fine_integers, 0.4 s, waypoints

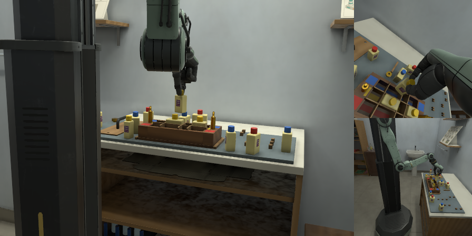R 135 554 186, 1 0 -100, 37 93 1, 6, tips 19 36 148, 21 71 150, 8 53 77, -14 50 69. Base. Camera 113 -706 327, 1 98 -19, 100 0 3
13520,55406,18601,5966,30740,70,643,1923,3628,14842,2132,7064,15019,837,5297,7714,-1373,5026,6867,0,0,0

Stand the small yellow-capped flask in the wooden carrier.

6849,53338,18774,306,31400,-50,0,2045,4641,14552,2291,6009,14695,834,5371,7637,-1371,5057,6743,-1,0,2
